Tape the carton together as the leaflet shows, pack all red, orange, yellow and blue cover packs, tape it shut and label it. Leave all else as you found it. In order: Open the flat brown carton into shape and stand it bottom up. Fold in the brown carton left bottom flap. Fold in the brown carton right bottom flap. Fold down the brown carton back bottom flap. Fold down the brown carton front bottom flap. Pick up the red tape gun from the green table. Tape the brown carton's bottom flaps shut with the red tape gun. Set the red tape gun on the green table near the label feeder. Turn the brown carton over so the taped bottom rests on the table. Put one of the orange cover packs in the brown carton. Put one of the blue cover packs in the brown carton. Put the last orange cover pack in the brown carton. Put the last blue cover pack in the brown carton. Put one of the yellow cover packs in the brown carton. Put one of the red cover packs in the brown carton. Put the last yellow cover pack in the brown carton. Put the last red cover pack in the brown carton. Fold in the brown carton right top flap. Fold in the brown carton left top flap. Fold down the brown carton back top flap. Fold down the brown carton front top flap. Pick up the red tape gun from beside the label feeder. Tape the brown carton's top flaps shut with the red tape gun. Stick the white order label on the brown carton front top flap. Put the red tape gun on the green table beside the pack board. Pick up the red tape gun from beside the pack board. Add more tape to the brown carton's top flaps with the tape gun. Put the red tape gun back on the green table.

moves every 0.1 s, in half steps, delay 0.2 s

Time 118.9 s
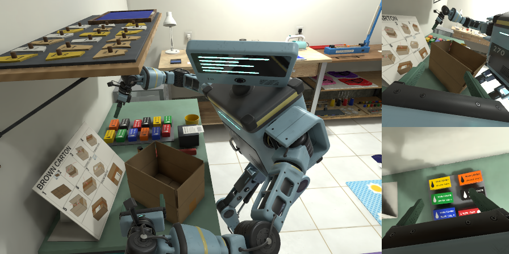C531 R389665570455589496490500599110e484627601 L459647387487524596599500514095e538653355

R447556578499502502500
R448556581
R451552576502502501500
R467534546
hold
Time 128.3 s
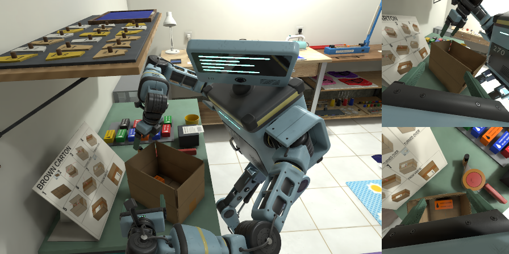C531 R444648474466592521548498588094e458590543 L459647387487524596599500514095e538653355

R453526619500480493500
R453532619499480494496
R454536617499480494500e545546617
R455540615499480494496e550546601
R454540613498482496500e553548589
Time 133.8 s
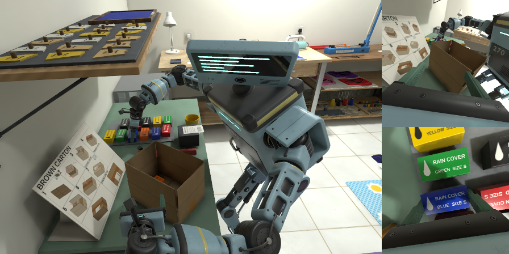C531 R411698557474597498493500600094e484622602 L459647387487524596599500514095e538653355

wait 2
R501456498
R504416490500502500506
R520412456498510499500
R539432421499518497500e481476486 Le500502500
R548442400499520497500
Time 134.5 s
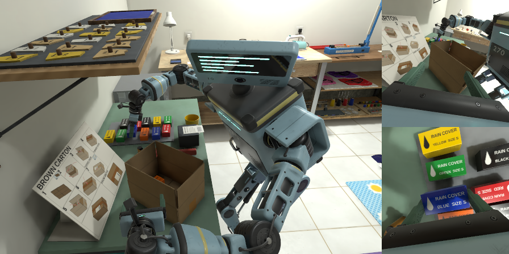C531 R412685553474597498496501600094e485620603 L459646388487524596599500514095e538653355

R548444396499520497500
R549444394499520497500
R548442396501518498500e449456442
R549440394499518497500e450448436
R550440392499518497500
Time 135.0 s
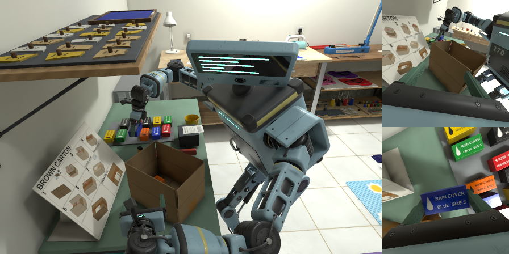C531 R425669526475597503514500599094e474611592 L459646388487524596599500514095e538653355

R549444394499518497500
R549444394500518500500
R550448392500518500500e464444402
R551448391500518500500e471444395
R551452391500518500500e478450390
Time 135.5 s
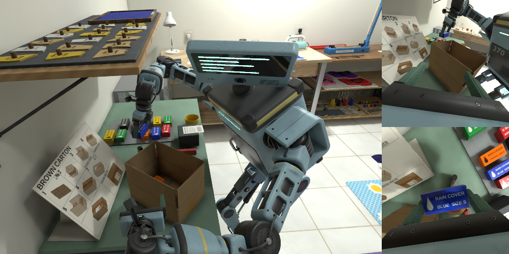C531 R439654497477597508531500595094e462597569 L459647388487524596599500514095e538653355

R552458389498518499500e486456386
R551466386500518500500e494460381
R553476384500520500500e501468376
R554490385500522500500e508478373
R552508389499522502500e515488377
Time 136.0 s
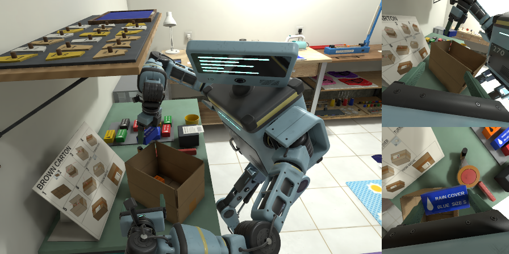C531 R453644467478597512547499588094e459585537 L459646387487524596599500514095e538653355

R544542410499520502500
R530576436500514500500
R514604466500508500500
R504624490
R500630500
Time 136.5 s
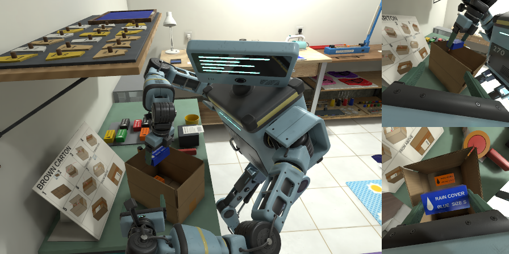C531 R463658446480597516561499580094e461590512 L459647387487524596599500514095e538653355

R499630502
R500622500
R500612500e494560480
R500582500e498542485
R500552500e499528490
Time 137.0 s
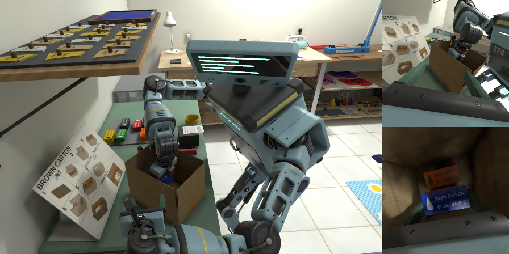C531 R463691446480597516560499580094e457608506 L459647387487524596599500514095e538653355

R498522499
hold
hold
hold
R500500500500500500513
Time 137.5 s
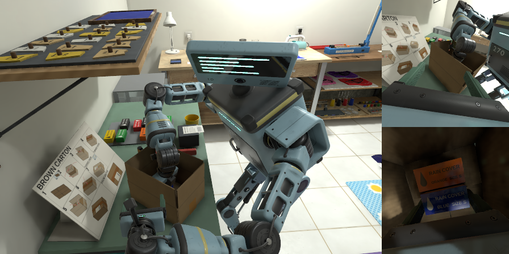C531 R463698446480597516561500580094e457611505 L459647387487524596599500514095e538653355

hold
hold
hold
R500490500
R500446500
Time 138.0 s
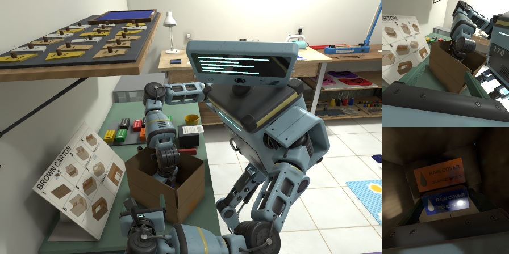C531 R463698446480597516561500580107e457611505 L459647387487524596599500514095e538653355

R500398500
R502374501
R502372501500500500500
R500372500e517428522
R498372503500500500503
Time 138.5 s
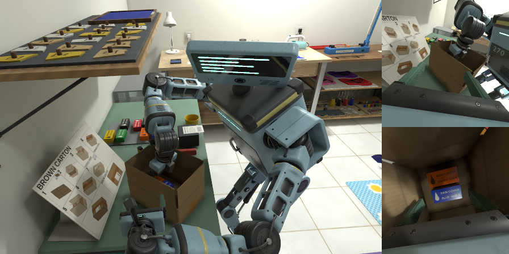C531 R463673446479597516560500580107e458598510 L459646387487524596599500514095e538653355

R497384517501496498500
R491398534500492496500
R479432569499486494500
R469462603500482493500
R463492621500480493500
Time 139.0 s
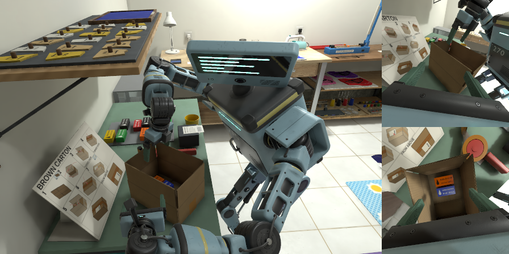C531 R461645454481597514555499583110e461585522 L459647387487524596599500514095e538653355

R463510621500480493500e495522631
R464524616500480493500e503530629
R464532616499482494500e511540627
R464540616499484494500e519550622
R466544613499484494500e528550614
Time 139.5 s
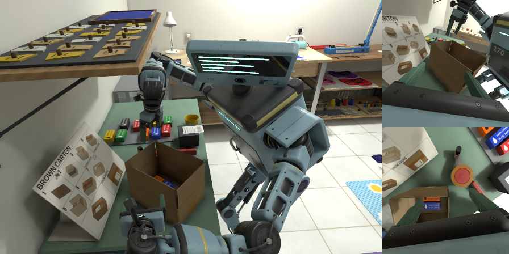C531 R451648486485598509539497592110e460592558 L459647387487524596599500514095e538653355

R466548613500484496500
R467550611500484496500
R467552611499484494500
R465554610498482496500
R465554610499482497500
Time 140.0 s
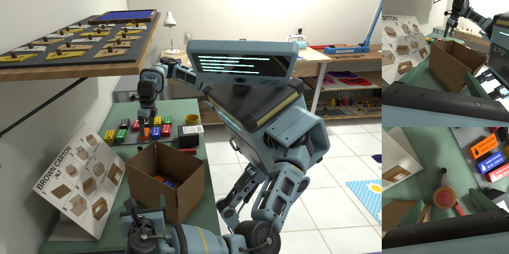C531 R442661516489599506525497597110e470607586 L459647387487524596599500514095e538653355

R465556610499482497500
R466554608499482494500
R468552609499482494500
R467550611498480496500
R468544605495478497500
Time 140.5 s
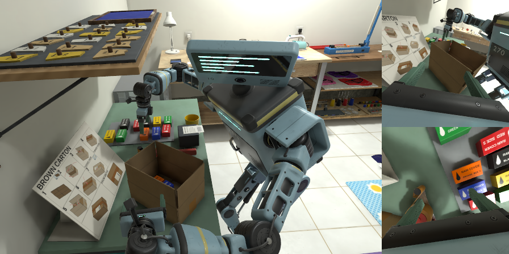C531 R432675545493600502508498600110e486618603 L459647387487524596599500514095e538653355

R480526567497484498500
R494508522
hold
hold
hold
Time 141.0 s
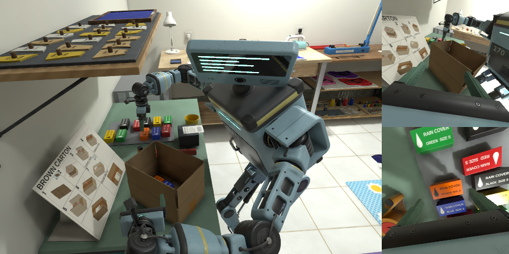C531 R428681560495600499497501600110e492621607 L459647387487524596599500514095e538653355

hold
R499538502
R499576502
R499584502
R500566500
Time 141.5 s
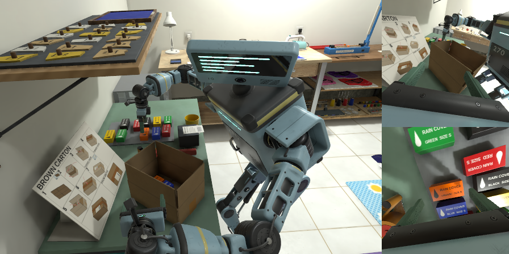C531 R428689560495600499497500600110e491622607 L459647387487524596599500514095e538653355

R500538500
hold
hold
R500500500500500500496
R500500500
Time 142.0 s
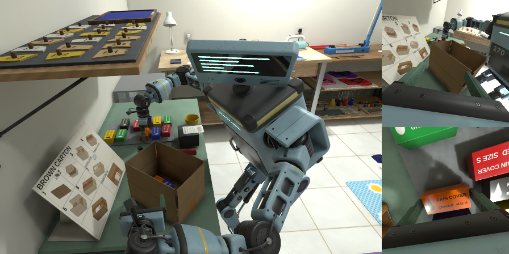C531 R428698560495600499497501600110e490623606 L459647387487524596599500514095e538653355

R500500500500500500496
R500500500500500500496
R500500500500500500496
R500500500500500500496
R500500500500500500496
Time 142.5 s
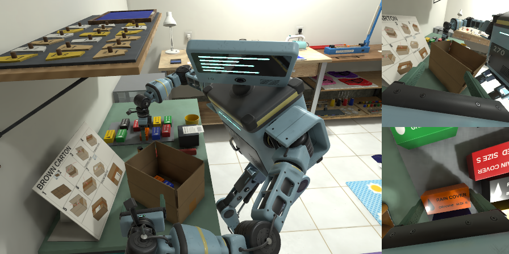C531 R428698560495600499497500600100e490623606 L459647387487524596599500514095e538653355

R500500500500500500496
R500500500500500500496
hold
R500500500500500500496
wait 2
R501454498
R504410490500502500506
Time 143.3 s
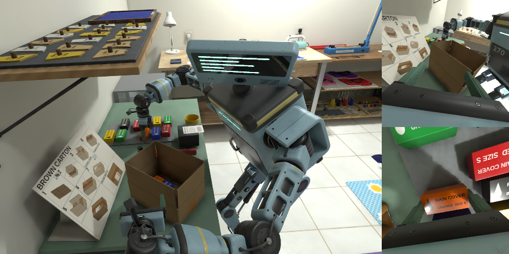C531 R428698560495600499497500600094e490623606 L459647387487524596599500514095e538653355

R514394466500506500500
R523400439501512498500
R529408419501514498500
R531414411501516498500
R535418404498516499500e454468464
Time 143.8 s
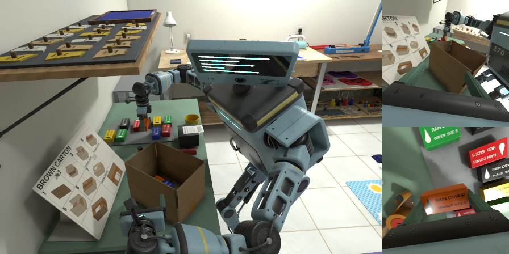C531 R432673549495600500505500600094e488620605 L459647387487524596599500514095e538653355

R538424401498516499500e450462455
R539432395498516499500e445458448
R540440393501516498500e441454435
R539442390501516498500
R540446389498516499500
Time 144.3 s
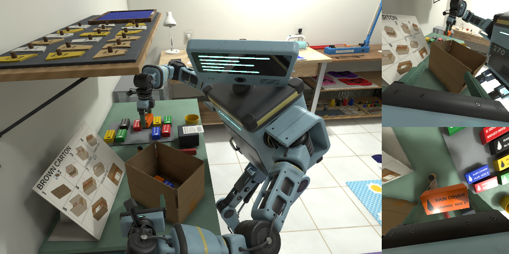C531 R442654522495600501520500598093e474610592 L459647387487524596599500514095e538653355

R542454387498516499500
R544460384498516499500e455450402
R543466381500516500500e462448394
R543472381500516500500e469454390
R547480378498518499500e476460382
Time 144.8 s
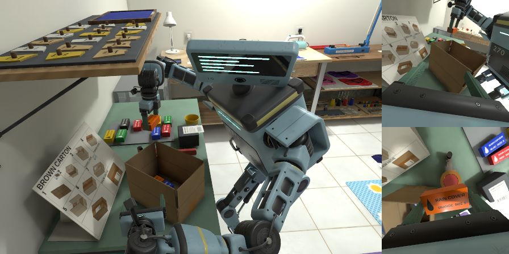C531 R454642491495600502534500594093e461596566 L459647387487524596599500514095e538653355

R546488380498518499500e486464381
R544496379500518500500
R545506377500518500500
R543520381497520501500
R540536389497520501500
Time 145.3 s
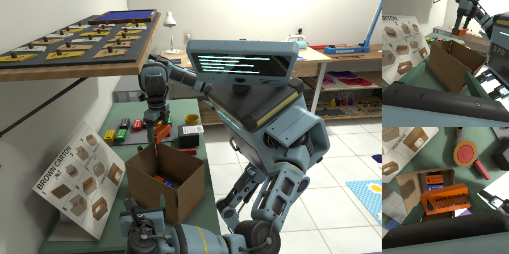C531 R466639458496600503549499587093e458588533 L459647387487524596599500514095e538653355

R531562411500516500500
R523588436500512500500
R510610469
R501624491
R497630501e486558489
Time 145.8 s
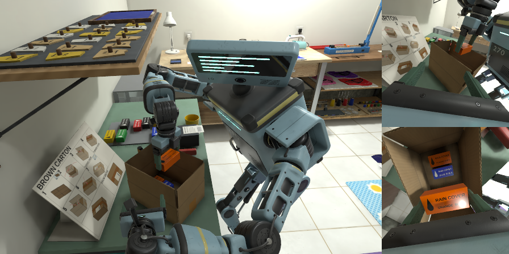C531 R474658437496600504560499580093e459595510 L459647387487524596599500514095e538653355

R499632502
R500620500
R499612502
R499582502
R499552502
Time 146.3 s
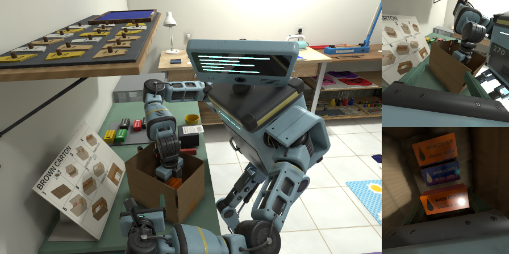C531 R474691438496600503560500580093e456612506 L459647387487524596599500514095e538653355

R500522500
R500506500
hold
hold
R500500500500502500513
hold
